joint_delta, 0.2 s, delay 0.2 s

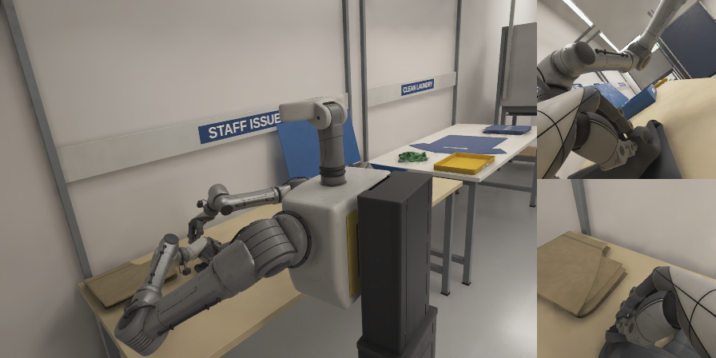R joints 64 35 -61 92 53 -63 79, 732 0 908, -16 43 -89, 98 1 -17, 0, tips 18 48 132, 24 60 135, 7 59 135, -11 54 131. L joints 43 40 -42 98 120 -48 -61, 588 -3 890, -3 -64 -76, 3 76 -64, 0, tips 18 -47 132, 25 -61 135, 6 -63 136, -11 -56 131. Torso joints 689. Base. Camera -395 726 1549, 65 -70 -29, -75 -65 -11

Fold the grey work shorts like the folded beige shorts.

R502496498494504497499500t502521490i498486494m499494497 L499500500498500499498500t502478490i497516494m499510496r500501500 B500500500
